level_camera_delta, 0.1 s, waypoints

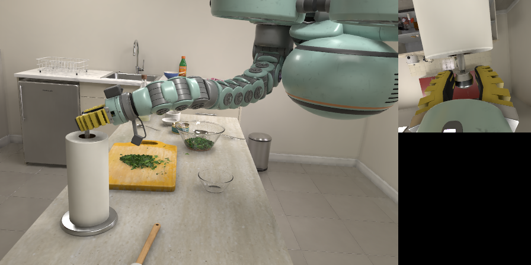R -258 225 774, -93 35 -5, 6 0 -100, 38. Camera 504, 2 29 96, 100 -7 0

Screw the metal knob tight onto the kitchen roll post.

R500500500500499500505
